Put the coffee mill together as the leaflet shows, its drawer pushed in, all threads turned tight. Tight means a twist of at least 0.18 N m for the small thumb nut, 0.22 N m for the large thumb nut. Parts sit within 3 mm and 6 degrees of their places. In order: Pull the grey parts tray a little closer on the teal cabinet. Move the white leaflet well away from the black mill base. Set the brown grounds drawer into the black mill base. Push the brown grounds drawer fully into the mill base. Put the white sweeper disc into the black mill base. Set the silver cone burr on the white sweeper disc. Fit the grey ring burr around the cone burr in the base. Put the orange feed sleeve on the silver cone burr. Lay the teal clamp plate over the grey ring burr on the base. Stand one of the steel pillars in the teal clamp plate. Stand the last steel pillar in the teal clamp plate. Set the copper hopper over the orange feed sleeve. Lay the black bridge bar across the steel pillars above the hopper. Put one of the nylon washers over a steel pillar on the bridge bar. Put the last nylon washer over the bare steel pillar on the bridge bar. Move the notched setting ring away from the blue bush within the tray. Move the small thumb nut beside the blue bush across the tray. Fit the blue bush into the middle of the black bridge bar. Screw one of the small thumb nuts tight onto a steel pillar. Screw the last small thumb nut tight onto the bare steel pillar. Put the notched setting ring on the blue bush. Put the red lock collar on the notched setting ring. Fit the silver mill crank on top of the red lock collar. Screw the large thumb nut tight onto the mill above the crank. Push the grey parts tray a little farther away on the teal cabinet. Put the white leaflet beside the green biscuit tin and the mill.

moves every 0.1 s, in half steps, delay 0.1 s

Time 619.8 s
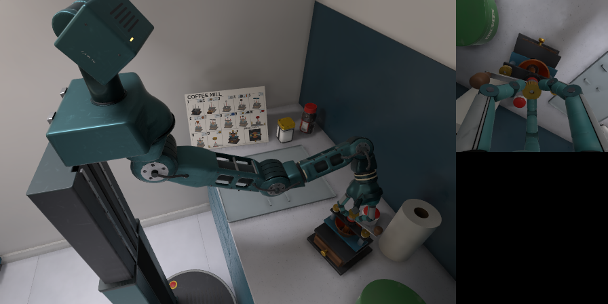C543 R601692378500600500467500594027t500478652i518511652m480512652e532648381

Rt500525487i471483480m532481479
Rm531481479
Rt500519490i478487486m525485485
Rt500507497i492495496m509495496
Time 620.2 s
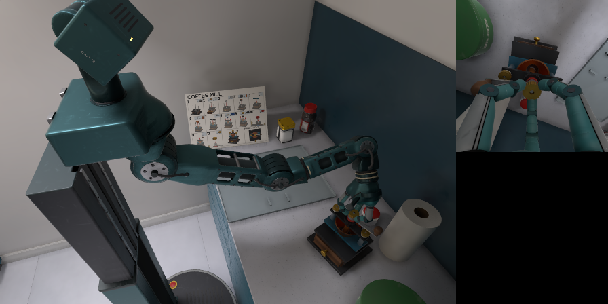C543 R601692378499600500476500597027t500478652i518511652m480512652e533645382

Rt500499500i501500500m499500500
R502498500500500498500t500499500
R502500500500492500500t500498500i501501500m499501500
R500500500500454500500t500498500m499501500
R500500500500414500500t500495500i503502500m496502500
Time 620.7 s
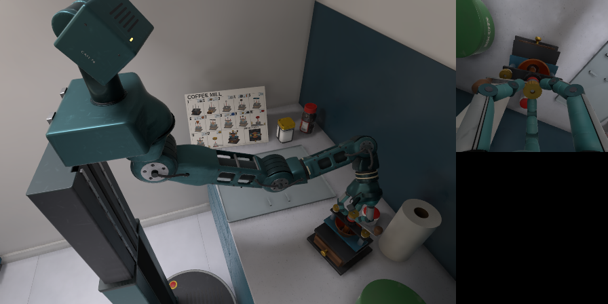C543 R602692378500600500469500595033t500476652i521512653m478513653e533646382

R498502500500398500500t500496500i504502499m497502500
R498500498500394500500
R500500498500392500500i502501500
R500500498500402500500
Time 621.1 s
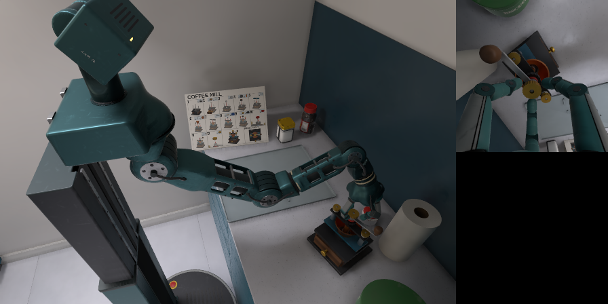C543 R601692378500600499411500546040t500472652i525514652m475514653e526659378

R500502498500440498500
R500500500502478498500
R500500500
hold
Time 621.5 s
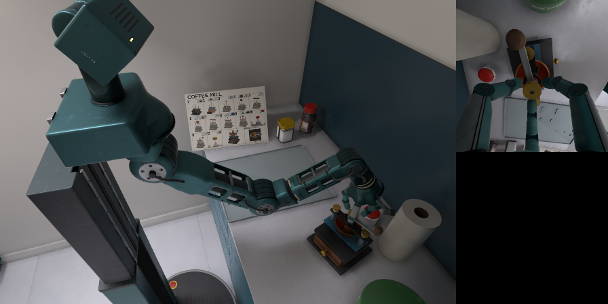C543 R601692378501600500401501511041t500472652i525515652m475514653e524663373

Rt500502500i498499500m503498500
Rt500504500i496498500m505497500
R500500500500502502500t500504500i496498500
Rt500504500i496498500m505497499
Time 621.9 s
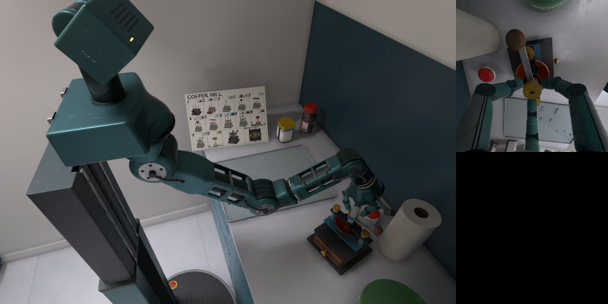C543 R601692377501600500401501511035t500474652i523513652m478513653e524663373

R500500500500502500500t500504500i496497500m501499499
Rt500504500i496497500
Rt500501500i499499499m503498499
R498500500500502500500t500509496i487493494m515491494
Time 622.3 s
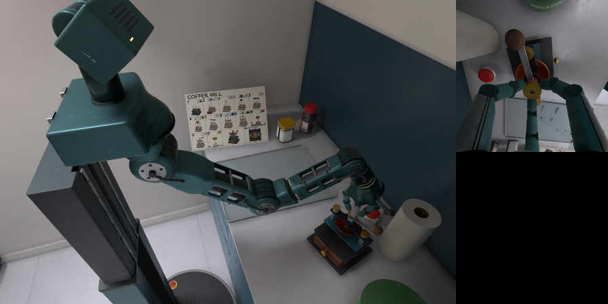C543 R602692378500600500401500512030t500477653i520512653m478512653e524663373

R498502500500510500500t500517492i478488487m524486487
R500502500500546500500t500518491i478487487m524486486
R500500500500584502500t500519491i477487486m525486485
R500500500500602500500t500521489i474485484m527484483
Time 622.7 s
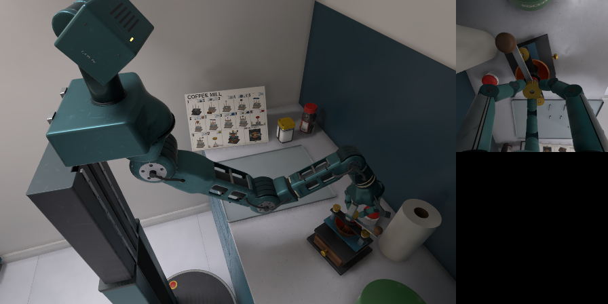C543 R601692378500600500406500535027t500478652i519511652m481511652e525662375

R500500500498606500500t500523487i472484481m530483480
R500500500498608500500t500524487i471483480m531482479
R500498502498602500500
R500498500498564500500
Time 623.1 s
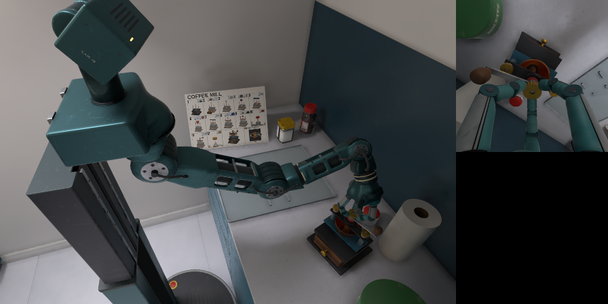C543 R601692377500600500458500591026t500479651i519511651m481511652e530652381

R500498500500524500500
hold
hold
hold
hold
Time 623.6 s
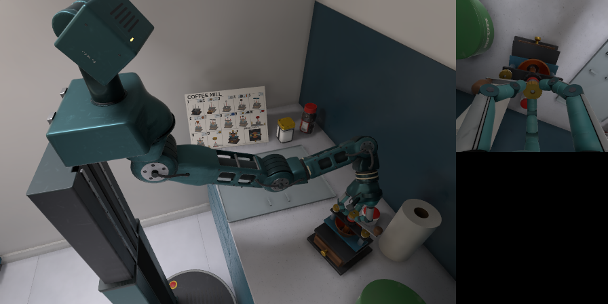C543 R601692377500600500475500597027t500480651i519511652m480511652e533646382

hold
R498496502
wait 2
Rt500512495i483491492m517490492
Rt500499500i499500500m501500500
Ri501500500m499500500
Rt500499500i501500500m499501500
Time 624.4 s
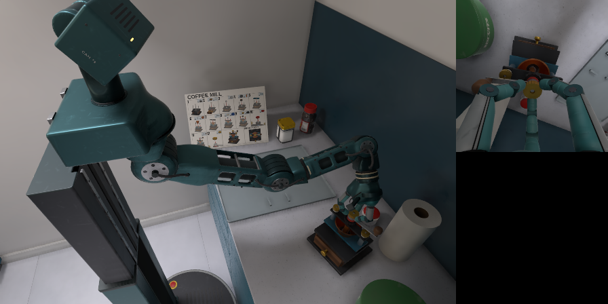C543 R601692378500600500475500597030t500478652i520512652m479512653e533646382

Rt500499499i501501499m499501499
Rt500498499i502501499m498501499
R500500500t500491500i508504500m492505500
Rt500484500i512507500m488507500
Rt500483501i514508501m486508500
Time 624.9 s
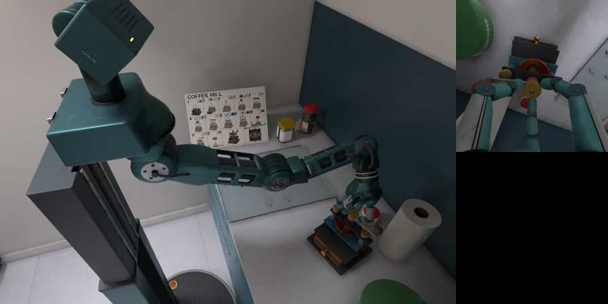C543 R601692378500600500476500597037t500473651i523514652m476514652e533645382

R500500500
hold
hold
hold
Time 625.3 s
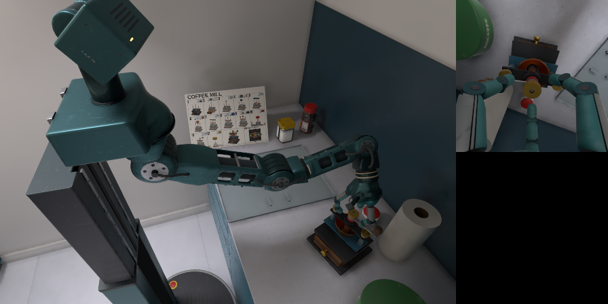C543 R601692378500600500476500597068t500457652i536521653m463521652e533645382

hold
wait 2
R500484500500496500500
R500456500500488500500
R492432498500482500500
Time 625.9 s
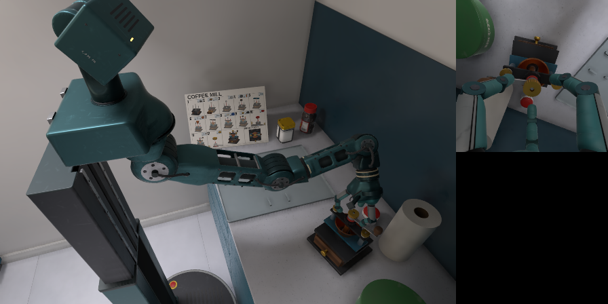C543 R601689378500600500474500597070t500457652i537521653m462522652e533645382

R478424499500484500500
R468432497500486500500
R466446497500484500500
R472464497500486502500
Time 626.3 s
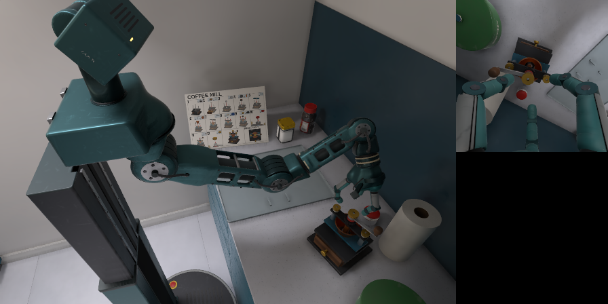C543 R596674377501600500462501593070t500457652i537521653m462522652e533647382

R486484499500492502500
R498496500
hold
hold
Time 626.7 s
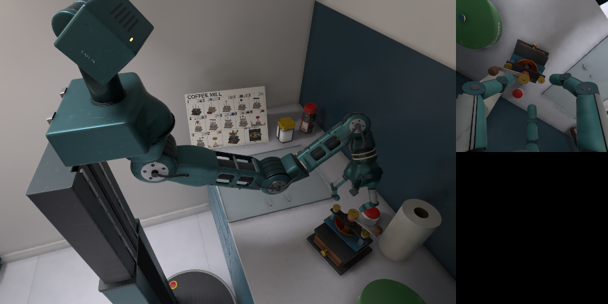C543 R594670377500600500457500590070t500457652i537521653m462522652e532649382

hold
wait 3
R500502498
hold
hold
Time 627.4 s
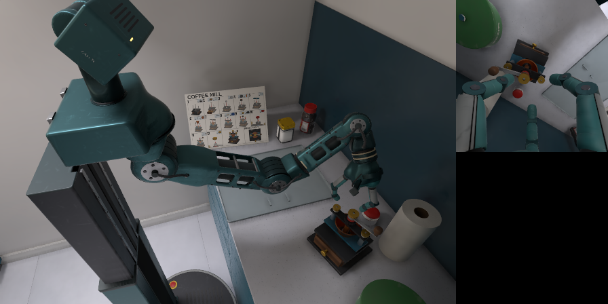C543 R594671377500600500458500591070t500457652i537521653m462522652e532648382

hold
R512504492500488500500t500505500i495497500m505497500
R525510483500476500500t500511500i490494500m509495500
R531514475500468500500t500512500i489494500m510494500
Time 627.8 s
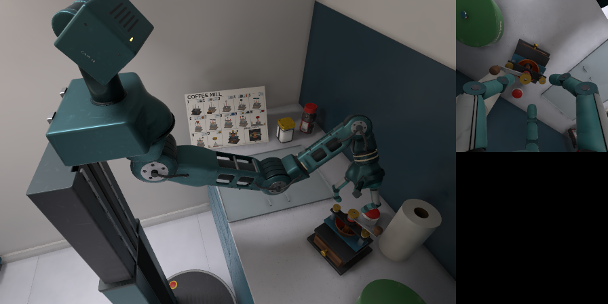C543 R596671376500600500452500588065t500459652i535520653m464521652e532649381

R535514471500464500500t500512500i489494500m510494500
R537516471500462498500t500505500i495497500m509495500
R537516473500462498500t500505500i495497500m504498500
R535516473500464498500t500501500i499499500
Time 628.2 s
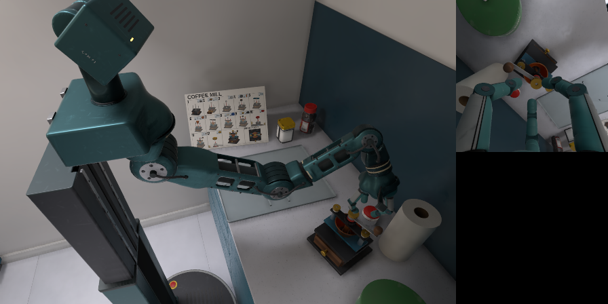C543 R603675370500600500430500572039t500472652i524514653m476514652e533648376

R535516473500464498500t500506498i492496497m505497498
R535518471500462498500t500502500i499499500m502499500
R533520471500464498500t500504499i494497498m505497498
R525524479500470500500t500507498i490494496m510494496
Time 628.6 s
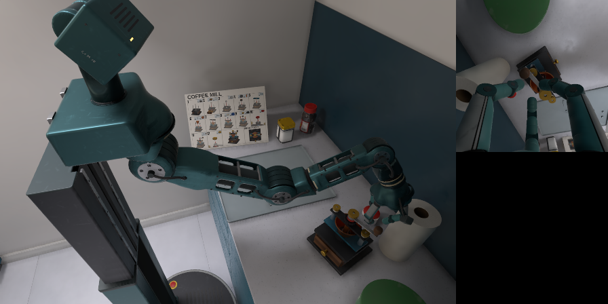C543 R611679364500600499413500549031t500476652i520512652m479512652e534646371

R517524485500478500500t500499501i502501501m499500501
R510514492500488498500
R502504498502496498500
Ri503502501
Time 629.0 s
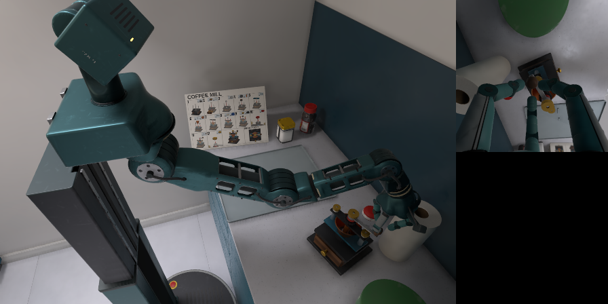C543 R614683361500600499407500537030t500476652i520511652m480511652e535645367

R500500500
hold
hold
hold
R500514500
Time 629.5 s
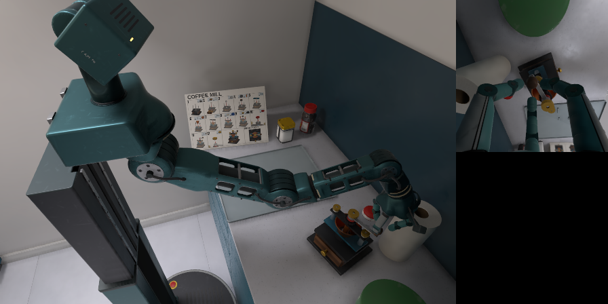C543 R614683361500600500407500537033t500475653i521512653m479512653e535646367

R498528500
R498534500
R500530500
R500518502
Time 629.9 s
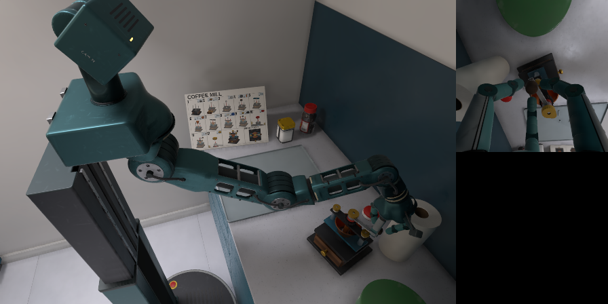C543 R614688361500600500407500537033t500475653i521512653m479512653e534648367

hold
hold
R500498500
Rt500503500i497498500m503499500
Rt500506500i495497500m504497500
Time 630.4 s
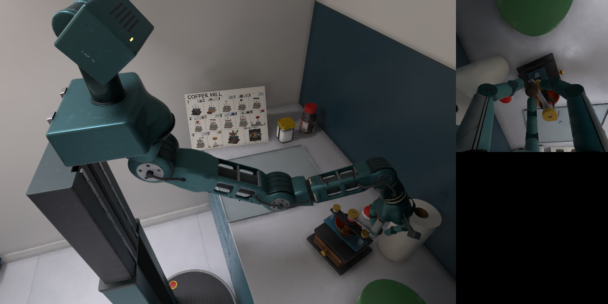C543 R614690361500600500407500537033t500475653i521512653m479512653e534648367

hold
Rt500506500i495497500m505497500
R500500500t500506500i495497500m505497500
Rt500503500i495497500m505497500
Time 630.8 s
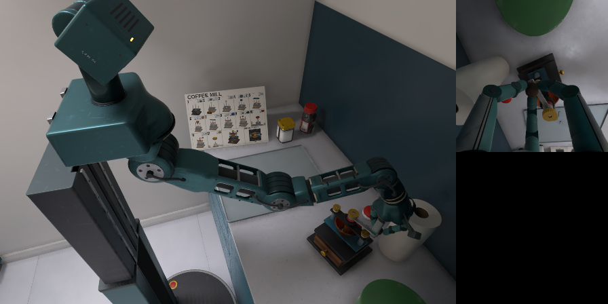C543 R614690361500600500407500537021t500481653i516509653m483510653e534648367

Rt500506497i493496496m507496496
Rt500515492i481489488m518489488
Rt500524486i471483478m528484479
Rt500525484i470482476m530483477
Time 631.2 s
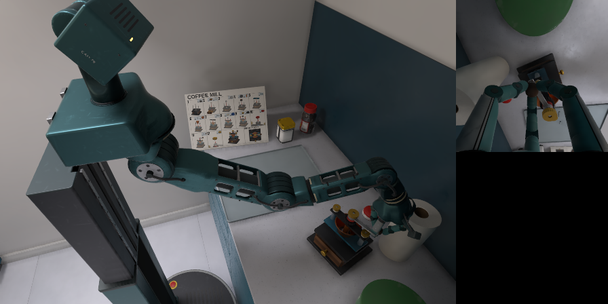C543 R614690361500600500407500537017t500483652i515508653m485509652e534648367

Rt500524485i470483477
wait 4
R496498498
R490498494
R488498492
R486498493
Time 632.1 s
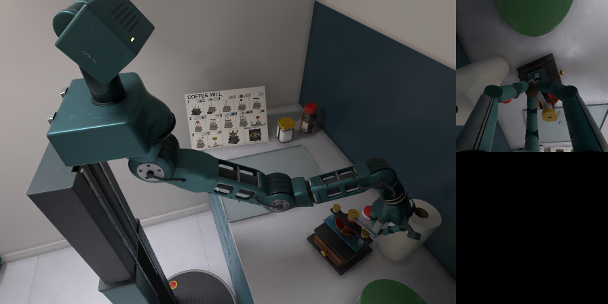C543 R614690360500600500407500537016t500484652i514508652m485509652e533650367

hold
R488500492
R488498492498498502500
hold
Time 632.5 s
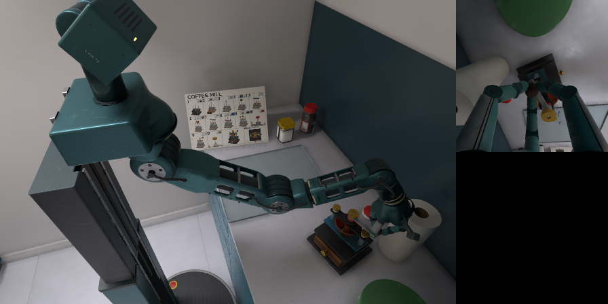C543 R613690360501600500407501537016t500484652i514508652m485509652e532651366

hold
Rt500519490i478487485m523486485
Rt500506497i492495496m508495496
R490500494t500499500i501500500m499500500
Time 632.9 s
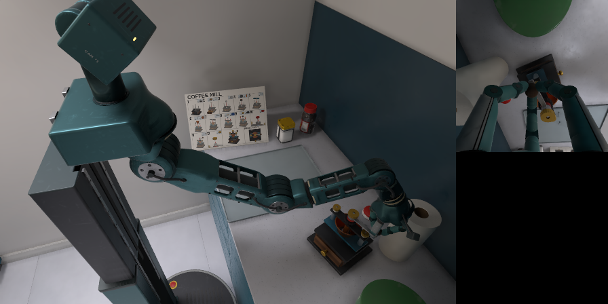C543 R613690360501600500407501537016t500483652i514508652m485509652e532651366

Rt500499500
Rt500499500i502501500m499501500
Rt500500499i503502500m499501499
Rt500497499i506504500m496502499
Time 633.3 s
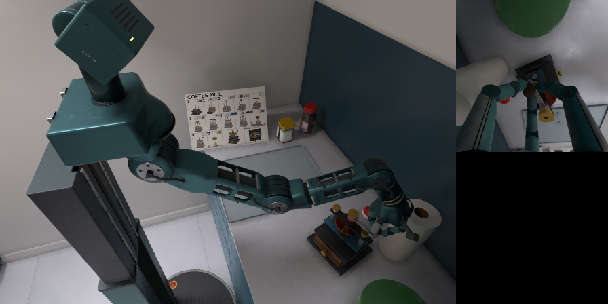C543 R612689359501600500407501536022t500479653i514508652m482510653e532651366

Rt500496499m496502499
Rt500495500i505503501m496502500
Rt500498500m499501501
hold
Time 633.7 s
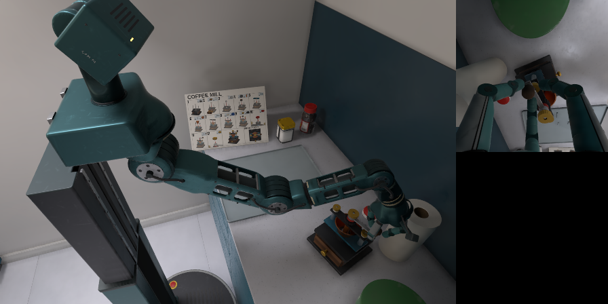C543 R612690359500600500407500536032t500475652i520511652m479512652e532651366

Rt500501500
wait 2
R500494500
R500474500
R500454500
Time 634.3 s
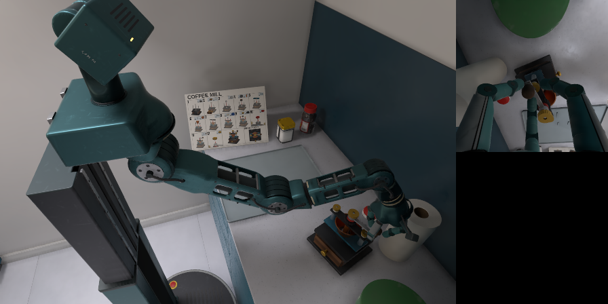C543 R612689359500600500407500536033t500475652i521512653m478512653e532651366

R500448500
R500456500
R500474500
hold
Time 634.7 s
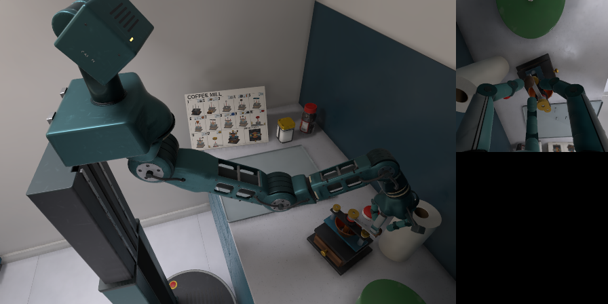C543 R612680359500600500407500536033t500475652i521512653m478512653e534647366

hold
R500500500
hold
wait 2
R506512504
